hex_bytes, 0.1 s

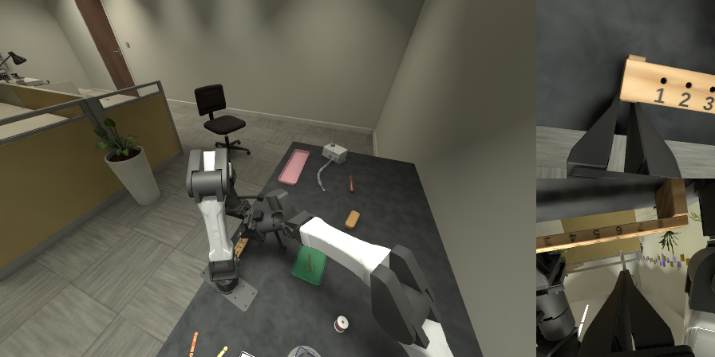R -85 569 381, -90 42 12, -13 0 -99, 3. L -71 640 505, 33 93 -15, -40 -1 -92, 13. Camera 657, 0 63 78, 100 0 0

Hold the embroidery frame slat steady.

8138058037FB80D805FFF800800800800800800F65
